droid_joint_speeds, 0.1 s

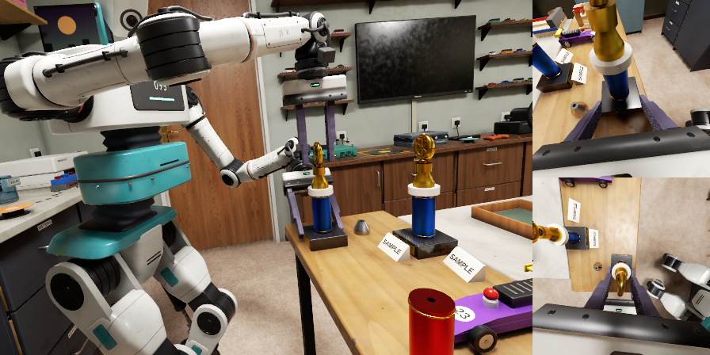R joints 92 6 -78 67 87 -101 -46, 521 -7 940, 0 0 -100, -96 -29 0, 45. L joints 22 15 -24 96 -127 74 -40, 512 17 760, 27 -67 -69, -93 -37 0, 85. Torso joints 303. Camera 586 -629 1031, -28 94 -20, 96 27 -10

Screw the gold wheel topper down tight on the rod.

[0.00, 0.00, 0.01, 0.00, 0.00, -0.01, 0.16, 0.88, 0.00, 0.00, 0.00, 0.00, 0.00, 0.00, 0.00, 0.45, 0.000]
